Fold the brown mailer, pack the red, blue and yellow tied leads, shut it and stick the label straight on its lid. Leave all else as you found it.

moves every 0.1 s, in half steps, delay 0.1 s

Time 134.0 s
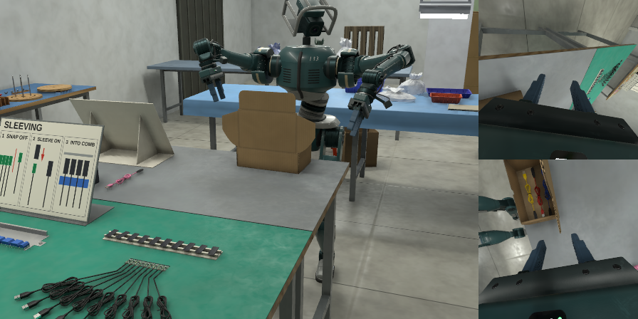C518 R477590729528595487458500409051e465549811 L596609663459580457464442427051e664552745

L485508522529500502500
L468512546558500504500
L453498557569504508500
L442476564567508514500
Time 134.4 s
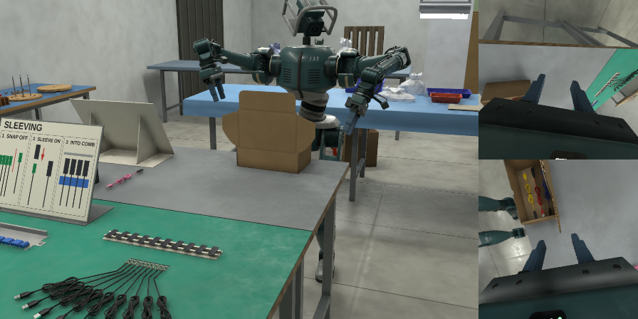C518 R477590729528595487458500409051e465549811 L590610671455588487465469411051e655554741

L435452568563514521500
L436440564556516523500
L460458540535512515500
hold
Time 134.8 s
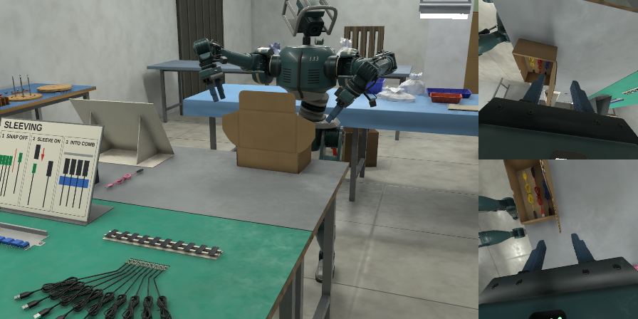C518 R477590729528595487458500409051e465548811 L578601682444580523459498409051e644557737

L501500503
hold
L500500500
hold
hold
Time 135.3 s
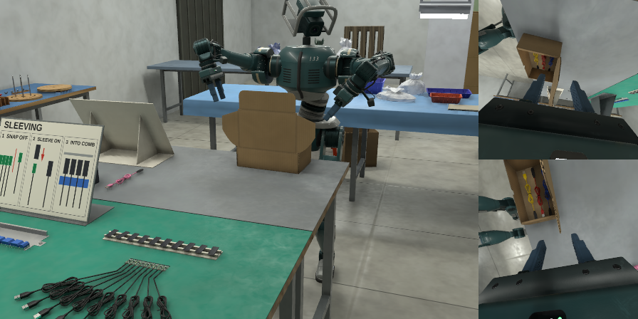C518 R477590729528595487458500409051e465549811 L578600683444579525458499409051e642557737

R498502499501502498500 L499502497503496499500
R494506498503502499500 L492506497503494499500
R501522496 L484520503503496499500
R510538495500500500497 L476532508500498500497
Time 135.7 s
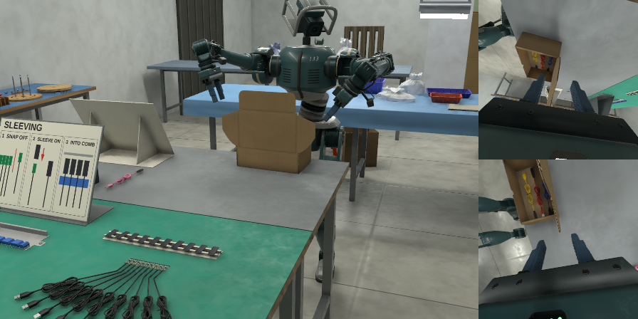C518 R476591729528595488457501409051e465549810 L577601683444579525461501408051e641558737

R513546494 L472538511500500500500
R513546494 L474538512
R513546494 L472538511
R513546494 L472538511
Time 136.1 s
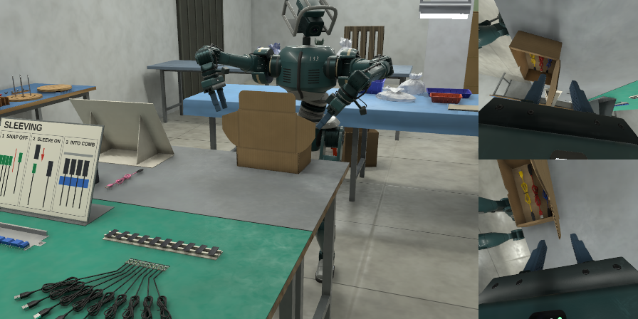C518 R479601728528595488458501409048e464553810 L571609685444579525461501408048e641561736

R513546494 L472538511
R513542494 L474534512
R508524496 L485522507
R503508499
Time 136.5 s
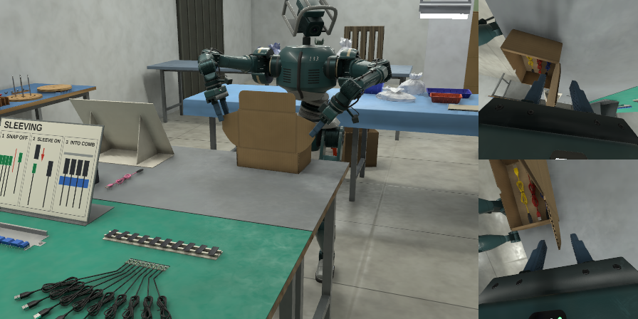C518 R482611726529595488458501409048e464557809 L565617688444579525461502408048e639565735

hold
R500500500500500500460 L500500500500500500460
R500500500500500500460 L500500500500500500460
R500500500500500500460 L500500500500500500460
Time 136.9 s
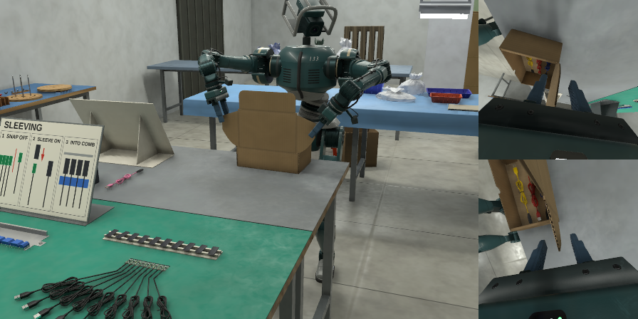C518 R482611726528595488458501409042e464557808 L565617688444579525461501408039e639565735

R500498500500500500462 L500500500500500500466
hold
hold
hold
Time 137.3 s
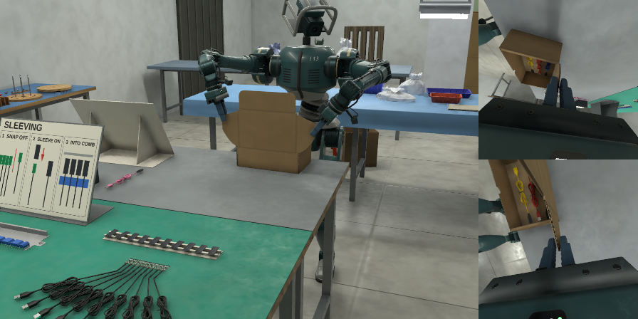C518 R482611726528595488458501409003e464557808 L565617688444579525461501408003e639565735

hold
hold
hold
R504500506500516500500 L504502508500484500500
R508500512500530500500 L507502515498468499500
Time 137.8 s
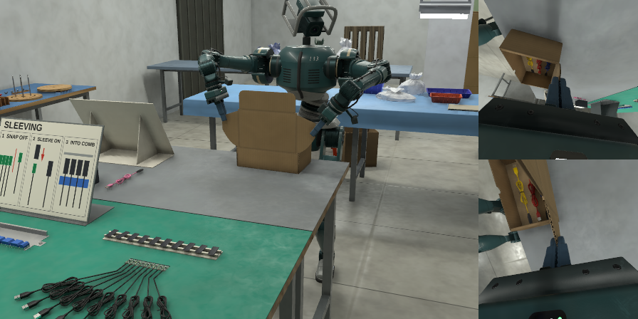C518 R482611726528595488456501410002e464557808 L565617688443579524462501407002e639565735

R512500515500536500500 L507502522498464499500
R512502515502536501500 L504504518501464498500
R512502513502536501500 L502504518501466498500e542472518
R513502511502536501500 L501504520501466498500
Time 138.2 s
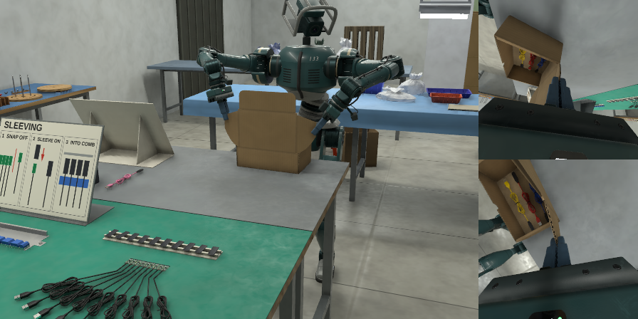C518 R485611730523595479432500427002e459555816 L566617693439579506491501400002e655560740

R513502511502538501500 L499504519501464498500
R514502509502538501500 L499504519499464497500
R514502509502536501500e501478509 L498506518499464497500
R514502509502536501500 L498506518499464497500
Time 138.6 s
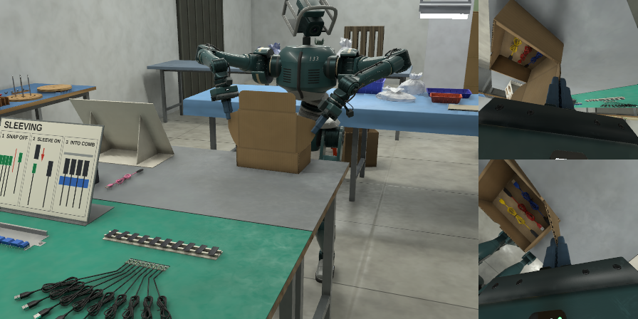C518 R487611732517595474416500446002e458553819 L566617697439579491515500401002e660555742

R514502507502536501500 L496506518499464497500e499470508
R515502506504536500500 L494506515501464498500e493474506
R515502506504538500500 L494506515501464498500e486472503
R515502506504538501500 L493506514499464497500e485478501
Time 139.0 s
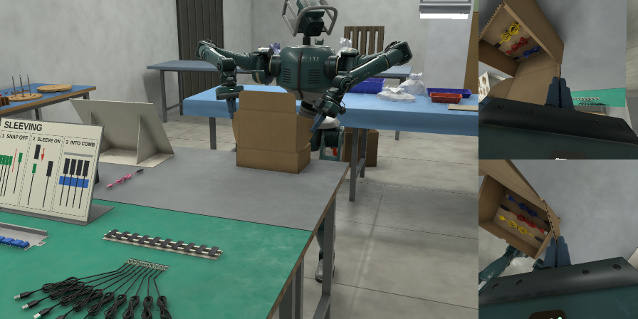C518 R491611734510595470405500470002e459548820 L565617701443578475541501409002e660548745

R516502504504536501500 L493506512499464497500e480488497
R516502504504538500500 L491506512499464497500e479498492
R514502503504538500500 L490506511499464497500e479508488
R515502501504538500500 L488504508499464497500
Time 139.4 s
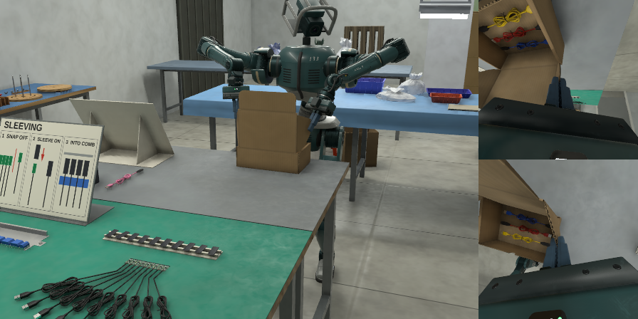C518 R495611734501595467400500497002e461544819 L563617705451578461563501423002e657545745

R515502499504538500500 L487504506499464497500
R515502501504538500500 L487504506499464497500
R515508506497534503500 L490510509491466501500
R515512512487532506500 L494514515483468506500
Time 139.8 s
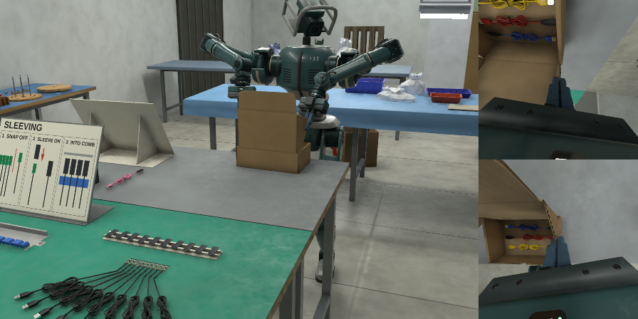C518 R499611734492594468403500523002e465540815 L560617708463578450581501441002e651545742

R515516516483530506500 L496516516479470509500
R515516516481530506500 L497518514478472509500
R513520517478524509500 L500520513474478512500e459528485
R509524521475516510500 L503524510472484513500e465534485
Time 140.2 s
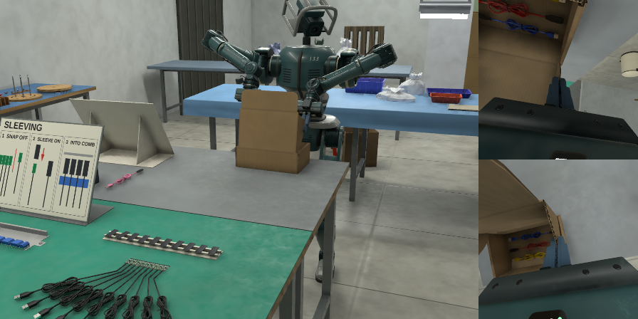C518 R503614737480587455409501541002e468537814 L558620713468566432591501458002e643549739

R508526524472510511500e493524491 L507526509469490514500
R506528524472506513500 L511528510467494514500e481566487
R505530521471504515500 L512530509467496514500e492580488
R503530520472502517500 L512530507465498513500e495588492
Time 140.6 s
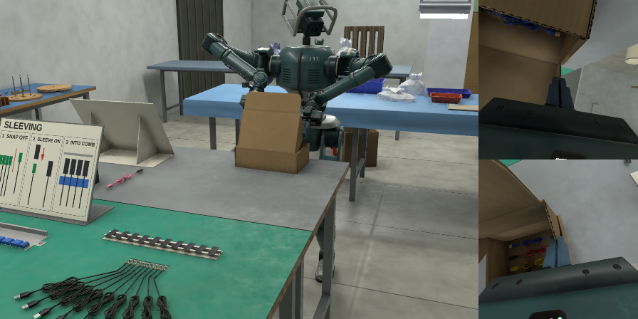C518 R505619742471572437411503545002e467540812 L559626716464545418592503461002e638559736

R499530519474496518500 L514530503467502509500
R496528518480492518500 L515526501469506503500e512566502
R496518511489494513500 L513516499480504501500
hold
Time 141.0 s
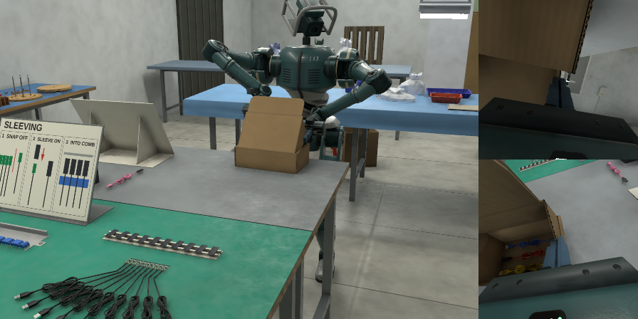C518 R506625746467555423408499539002e468548807 L560631718457524413590499456002e639575735

L508504495
hold
R496500500500504500516
hold
hold
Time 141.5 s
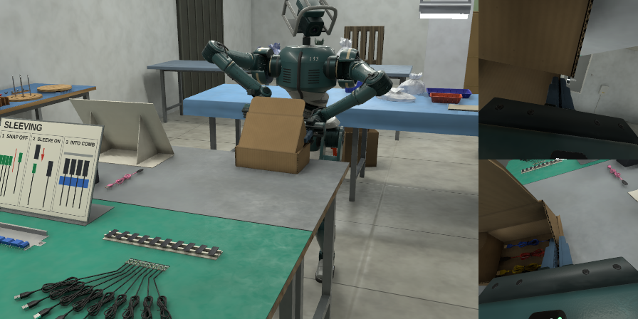C518 R506625746467554423408499539010e468549806 L561631718457523413590500456002e640577736

hold
R502498501503500499500
R512484519515500495500
R522464540526500488500e479474539
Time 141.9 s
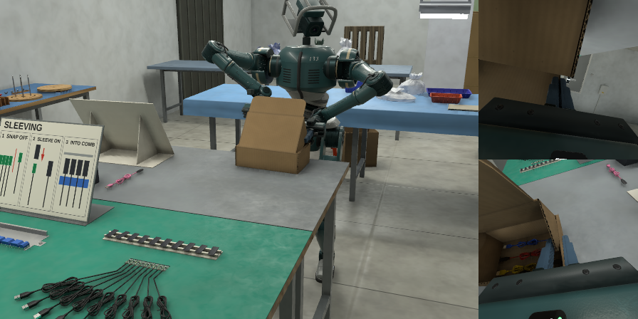C518 R507624748467558426408499539018e468547808 L561631717457523413590500456002e640577736

R524446549528498487500e474466554
R521438548526498488500e484452556
R519432541522494493500e493444555
R517430534518490496500e497448554
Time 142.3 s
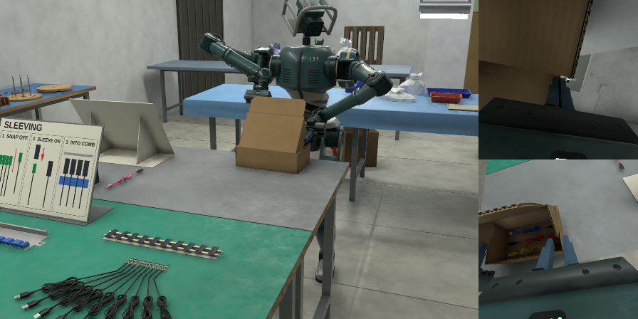C518 R511611758474573437407499537018e464537819 L561631717457523413590500456002e640577736

R516436519517486500500 L503502497
R521446506516478502500
R524458494518472504500
R526466486518468504500
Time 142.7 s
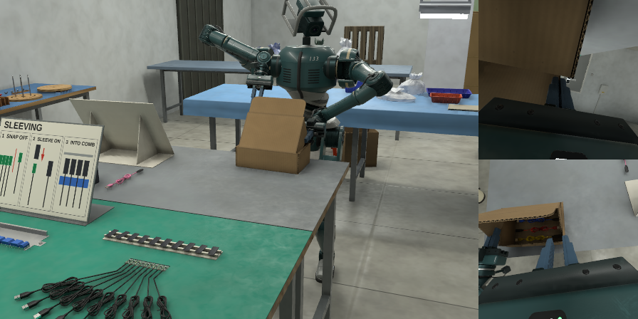C518 R515599760482581444403493522018e464530827 L561632718457523413590499456002e640577736

R528468483515466506500
R528470483515466506500
R528470483517466506500
R525468484517466506500e515488488
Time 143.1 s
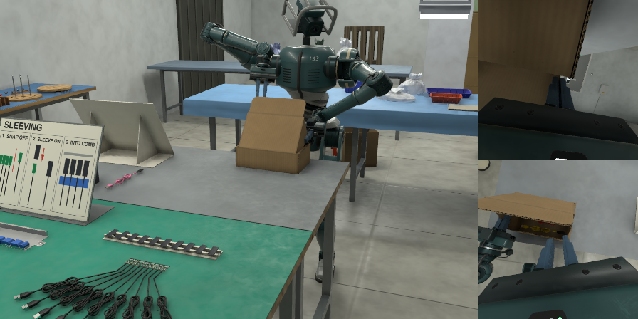C518 R521593756490586449401489499018e465529826 L561632718457523413590499456002e640577736

R525468484517466506500e516490487
R527470484517466506500e516494480
R525472484515466506500
R522474480515466506512
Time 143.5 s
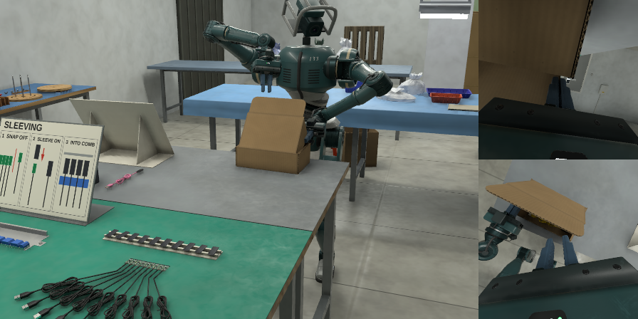C518 R527585752499592461406486469018e470527822 L561632718457523413590499456002e640577736

R519480477517466506500
R517486472517466506500
R512494466515466506500
R510498461515466506500
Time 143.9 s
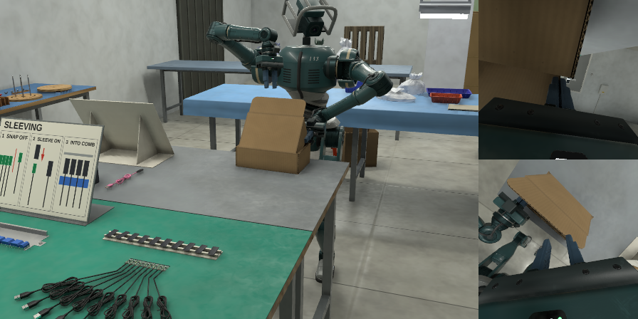C518 R530582747502596471416486448030e473528816 L561632718457523413590499456002e640577736

R508500460515466506500
R510500461515466506500
R508500460515466506500
R508500460515466506500
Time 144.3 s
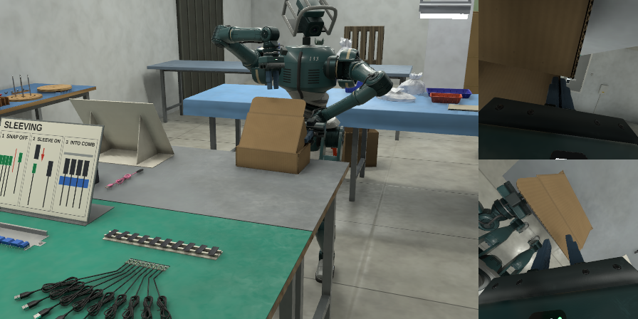C518 R532582738504599486435492424030e481532803 L561632718457523412590499456002e640577736

R508502460514468507500
R509506463514470507500
R511518470511474504500
R512532479509480503500
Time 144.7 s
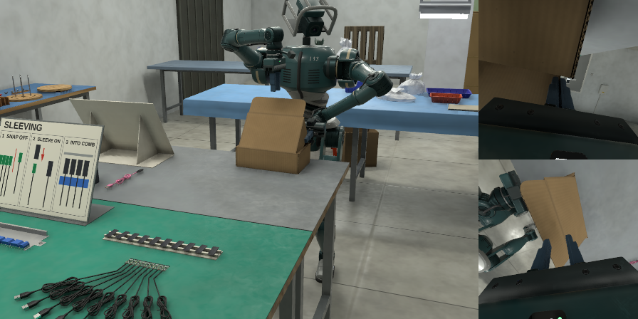C518 R534583731502600496452498412030e490535796 L561632718457523413590499456002e640577736

R515548488505488504500
R518556496501494503512
R516550508500498500500e497510497
R513540516500500500524
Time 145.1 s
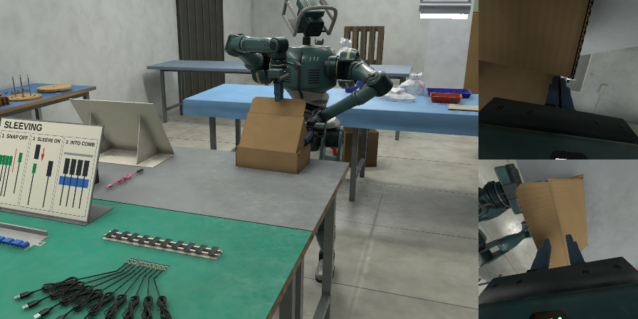C518 R537593729500600500460500409035e494541791 L561632718457523413590499456002e640577736

R507536515
R506542513500500500513
R504548512493500502500
R504550512485500507504
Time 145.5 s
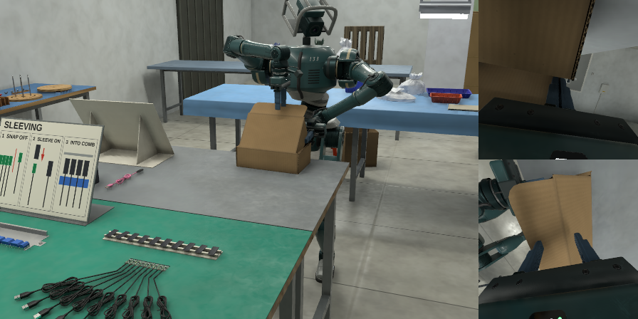C518 R539601732500600499459499409062e492542791 L561632718457522412590499456002e640577736

R498548499476502513500
R495544492471502515496
R491536484467500515500
R489530479467500515489
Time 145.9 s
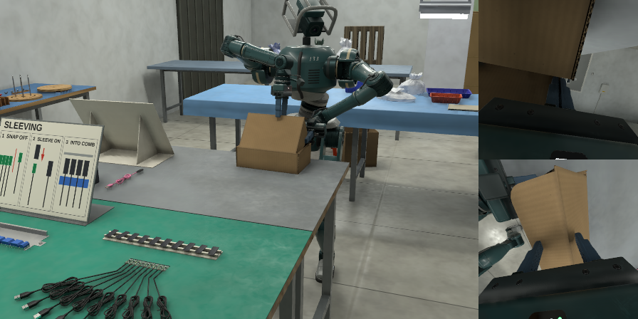C518 R539610732492598481460479411061e490542792 L561632717457522413590499456002e640577736

R487524478467500515500
R488520481468500516489
R490516481471500515500
R491516484476502513485
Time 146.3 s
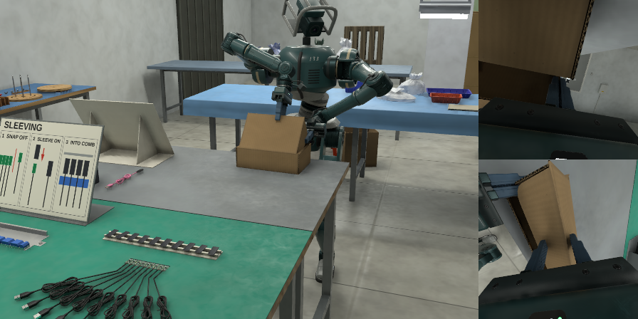C518 R538614728482589458464454419044e490539793 L561632717458523412590499456002e640577736

R488514481479502509500
R488516481483500506490
R490512481487500506490
R489510483494500504490
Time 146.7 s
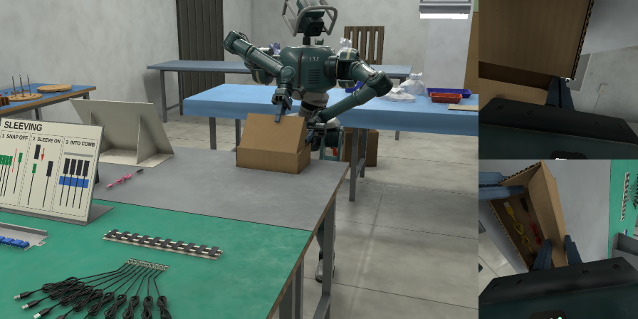C518 R536615724476579444468439428022e493538793 L562632717458522412590499457002e640577736

R491506484499502502490
R490502486500502500492
hold
R496502494501500498497
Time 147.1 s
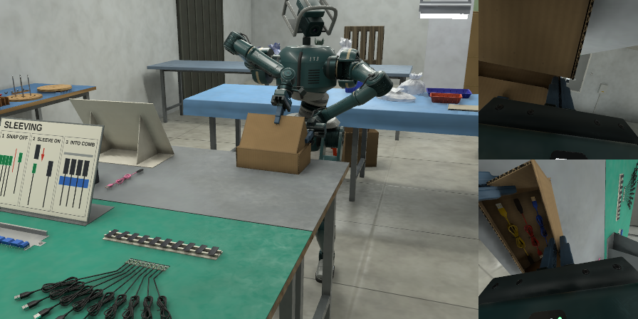C518 R535615722475579444468438428009e493538792 L562632717458523412590499457002e640577736

hold
hold
L500502500498500499518
hold
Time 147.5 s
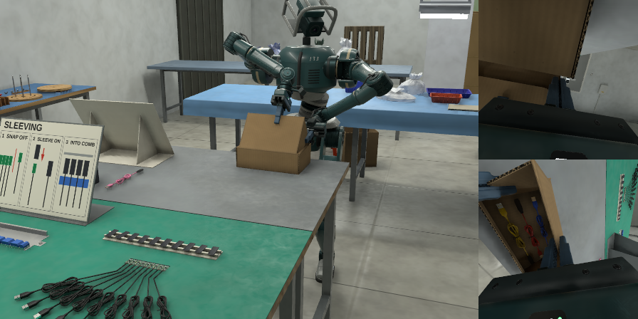C518 R535615722475579444468439428007e493539792 L562632717458523412590499457002e640577736

hold
hold
L501500503
L514502524502498501500e515524506
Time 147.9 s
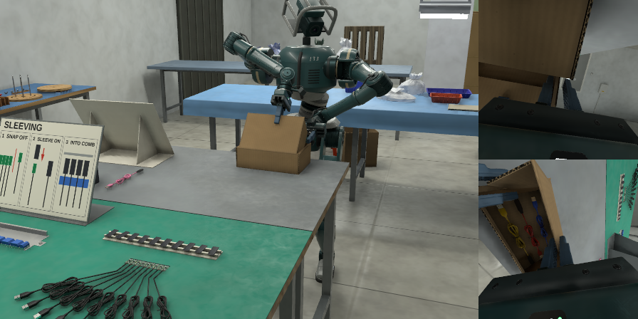C518 R535615722476579444468439428007e493539792 L562632717458522412590498457020e640577736

L530506545e536544511
L545504540503498499500e559548520
L553500517e574534525
R497504497 L560494488500498500500e588508528
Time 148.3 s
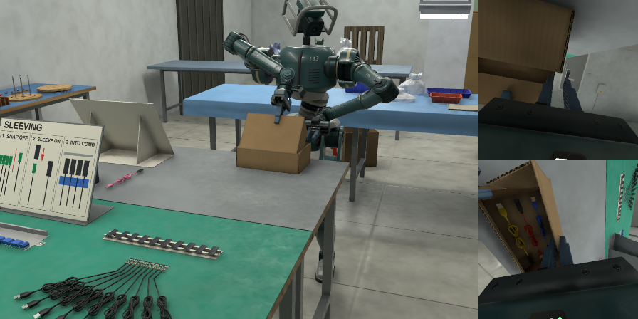C518 R535615722476579444468439428007e493539792 L571632725460524412591498458020e652586739

R496506499497502501500 L564486464500498500516e599490537
R497516508485500507500 L566478443
R498526518472500513500 L562472431
R500534523467500515500 L554466422
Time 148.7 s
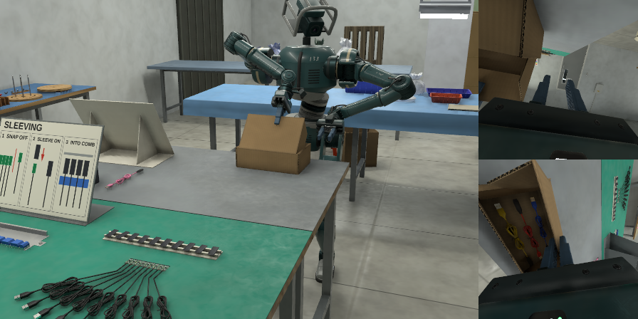C518 R535616723473574438471432433008e493538792 L583628716460524411591498459036e668583746

R504538525468500516497 L547466426
R507538522474500514500e542526473 L530478453
R506538519479500509509
R505532517495500502500
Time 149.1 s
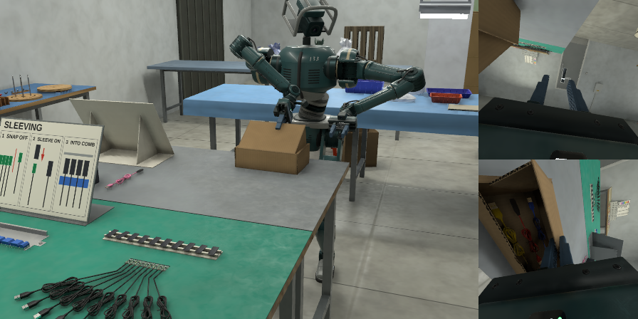C518 R537623728467554422478416450007e500542788 L592623703460524411591498459036e681576754

R505524517511502498520
R503518514520502492500
R504516512525500490513
R505514515531500486500
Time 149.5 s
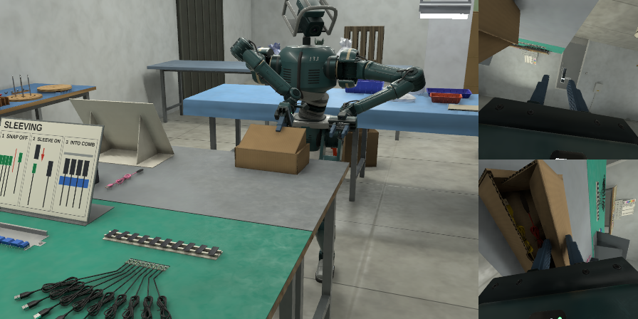C518 R538628731469561427476421444034e501545786 L591623703460524411591498459036e681576754

R506510513533500485513
R507508515536500483500
R507506515536500483512e478490513
R509506516535498485500
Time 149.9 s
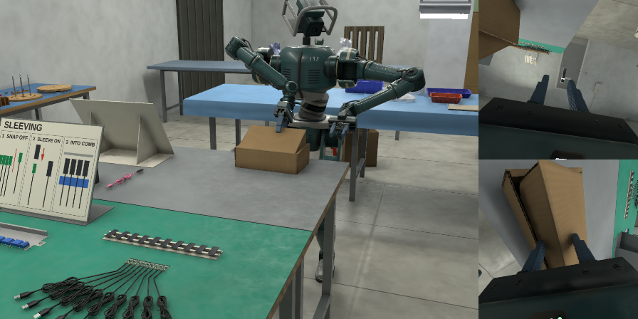C518 R539630735477580445468440427057e495544789 L591623703460524411591498459036e681576754

R507504515535500485511
R508502518536500483500
R508502520536500483509
R511510528538500484500
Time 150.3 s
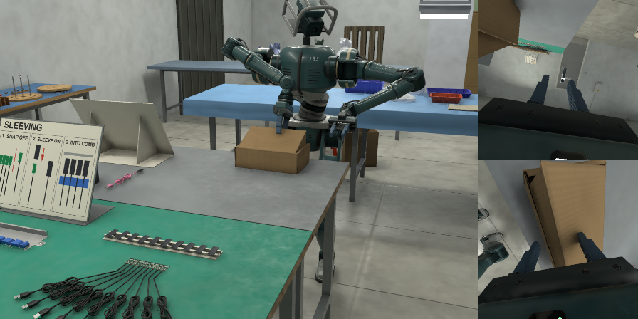C518 R541630738487594468463465414079e491544791 L591623703460524411591498459036e681576754

R514520533537500486508
R515528535535500485500
R514530533533500485500
R509526521522500491500
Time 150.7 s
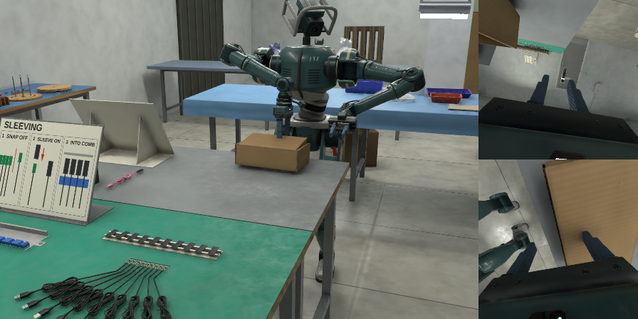C518 R543634745498600493460493408091e488550790 L591623703460524411591498459036e681576754

R503522510
R502522507
R500520506
R500520504
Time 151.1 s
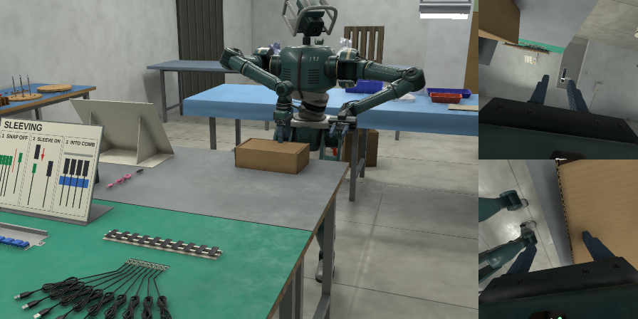C518 R544638746500600499460499408091e488555789 L591623703460524411591498459036e681576754

R500522504
R500524506
hold
hold
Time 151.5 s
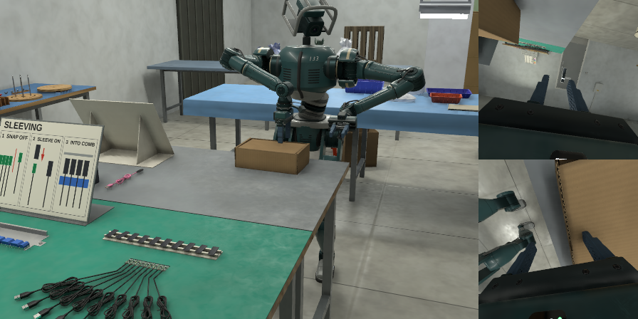C518 R544639746499600497460497408090e488555788 L591623704460524411591498459036e681576754

hold
hold
L500500496
hold
L500502496
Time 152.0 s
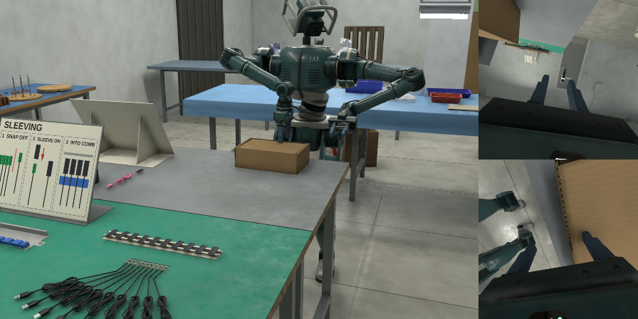C518 R544639746499600496460496408090e488555788 L591622703460524411591498459036e681576754

hold
hold
hold
R500486506 L518496479492510480500
R499454508 L539490459483522460500
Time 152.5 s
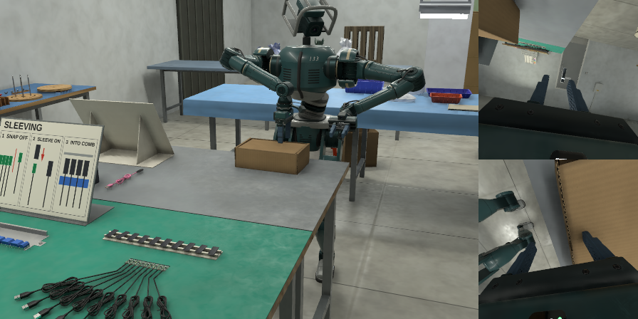C518 R544639746499600497460497408091e488555788 L592623703460524412590496457036e681576754

R488434508 L550484452479526452500
R475438516e473462528 L549484454478526449500
R456452526e461466537 L548486452478526449500
R442464536e447474546 L550488452479526452500
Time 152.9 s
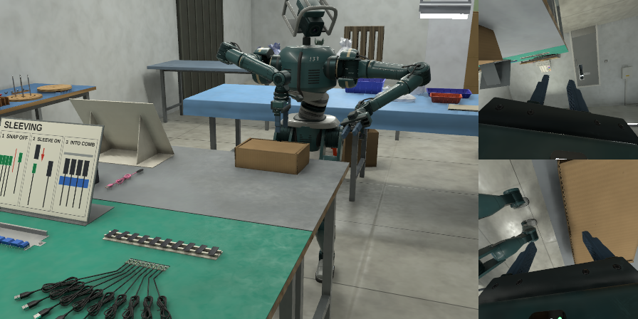C518 R541626749500600500460500408090e485549792 L602619692452526416572458445036e690572763

R427476543e436482557 L550488452479526452500e524500532
R417484551 L549488454480526450500
R415488552 L549490454480526450500
R420490549 L544490456479524454500
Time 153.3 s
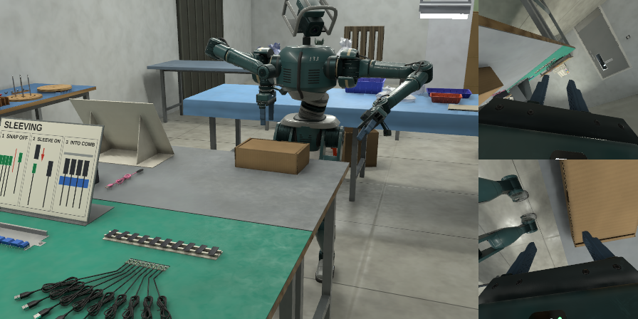C518 R522621761500600500460500408090e468545809 L614616680446533423535425443036e695571771

R448494532500498500500 L527494472485514471500
R481498512 L510498489495506490500
hold
hold
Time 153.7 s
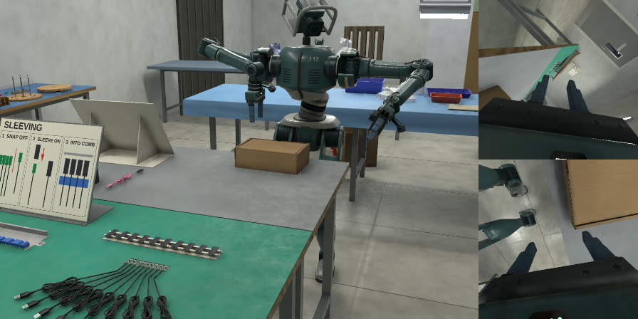C518 R515620765500600500461500408090e462545816 L618616677445535424521418446036e695569771

hold
hold
R500502500 L499498502
L499498504
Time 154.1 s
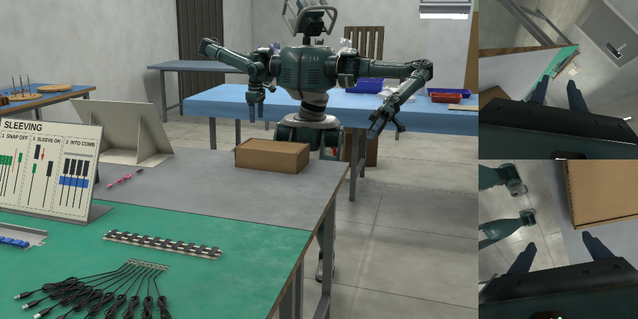C518 R515620765500600500461500408090e463545815 L618616677445535424521418446036e695569771

R498502499
hold
hold
hold
B501499498
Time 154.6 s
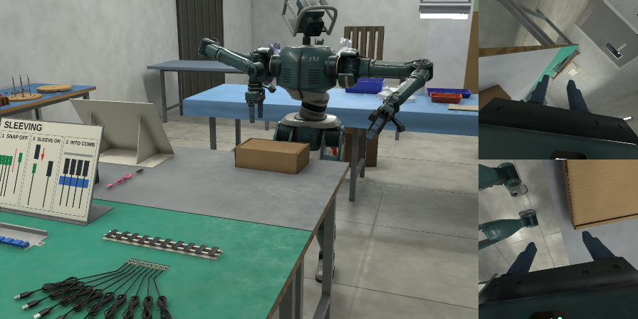C518 R515620765500600500461500408090e462545815 L618615677445535424521418446036e695569771

B504496493
B509491485
B515486476
B520481467
